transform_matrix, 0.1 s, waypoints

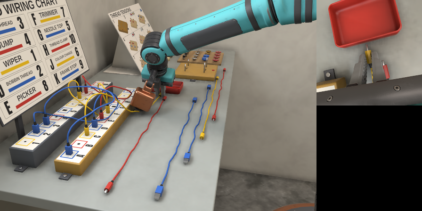R 682 -200 16, 7 -48 -87, -100 -2 -7, 11. Base. Camera 359 843 455, 28 -87 -41, -95 -31 0
matrix: -0.012 -0.998 0.069 0.682 -0.875 -0.023 -0.483 -0.200 0.483 -0.066 -0.873 0.016; gripper: 0.011
base: 0.000 0.000 0.000

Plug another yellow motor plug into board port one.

matrix: -0.010 -0.998 0.069 0.688 -0.876 -0.025 -0.482 -0.182 0.483 -0.065 -0.873 0.062; gripper: 0.000
